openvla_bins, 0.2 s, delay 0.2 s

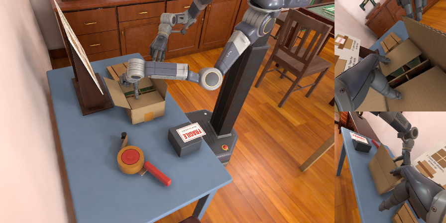R -45 -266 1162, -14 84 52, -30 47 -83, 96, tips 15 -12 123, 24 106 124, 6 105 126, -10 40 66, -21 39 60. L -174 -109 1069, -8 68 73, 43 68 -60, 96, tips 16 11 123, 24 -106 124, 6 -106 125, -10 -40 66, -21 -39 59. Base. Camera 825, 7 -69 -72

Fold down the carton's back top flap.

112 135 125 128 128 128 255 128 128 128 128 128 128 128 128 128 128 128 128 128 128 128 128 128 128 128 128 128 255 128 127 129 128 128 128 128 128 128 128 128 128 128 128 128 128 128 128
